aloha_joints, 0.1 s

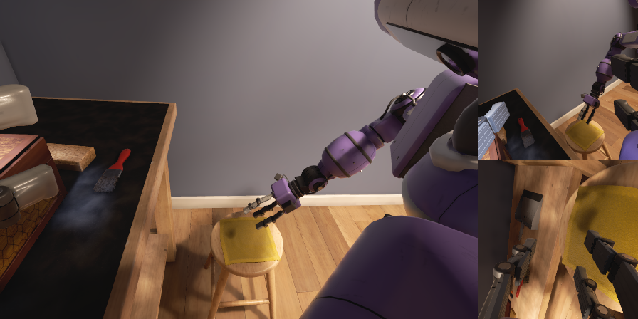R joints 41 87 -61 106 -124 -7 93, 486 -287 593, 52 53 -67, -47 -48 -74, 60. L joints 24 72 46 117 -33 69 -44, 449 235 1155, 21 -97 -11, -98 -21 1, 128. Torso joints 310. Camera 202 250 1251, 47 -67 -58, -78 -62 9
[0.416, 1.253, 0.799, 2.043, -0.577, 1.200, -0.760, 1.00, 0.711, 1.520, -1.057, 1.853, -2.158, -0.126, 1.624, 0.47, 0.310]

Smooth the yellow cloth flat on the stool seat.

[0.415, 1.253, 0.800, 2.044, -0.578, 1.199, -0.759, 1.00, 0.655, 1.655, -1.055, 1.936, -2.123, -0.204, 1.623, 0.78, 0.310]
